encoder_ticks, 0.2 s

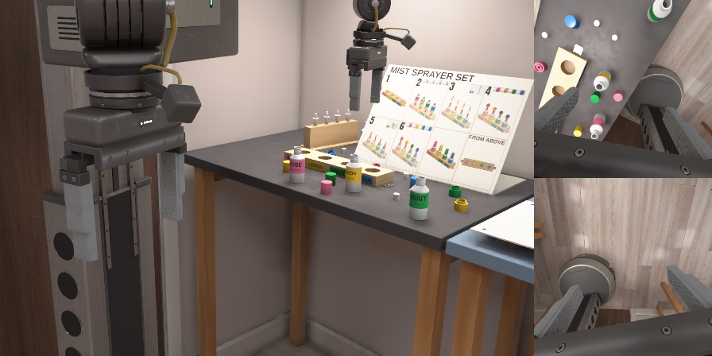R joints -48 125 24 114 -54 9 139, 431 -463 231, 0 0 -100, 0 -100 0, 110. L joints 103 -18 107 142 73 -3 149, 338 371 230, 0 0 -100, 0 -100 0, 110. Torso joints 880. Base. Camera 820 -859 447, -49 82 -29, 86 52 1
1499,3474,2317,3349,1436,2151,3630,110,3215,1838,3266,3660,2874,2018,3743,110,880,0,0,2048

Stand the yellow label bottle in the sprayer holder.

1490,3481,2320,3339,1439,2157,3629,110,3212,1834,3267,3648,2874,2021,3758,110,880,-40,0,2049
